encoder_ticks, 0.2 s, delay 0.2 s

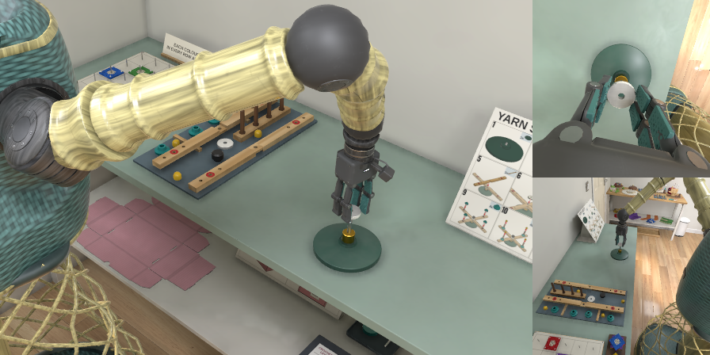R joints 136 45 16 114 -69 -47 -51, 651 -383 128, -1 0 -100, -100 0 1, 42. Torso joints 687. Base. Camera -237 -1224 1109, 49 63 -60, 80 -60 2
3600,2560,2225,3342,1267,1517,1464,42,687,0,0,2048

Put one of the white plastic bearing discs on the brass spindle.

3589,2558,2223,3337,1262,1527,1464,32,687,0,0,2048
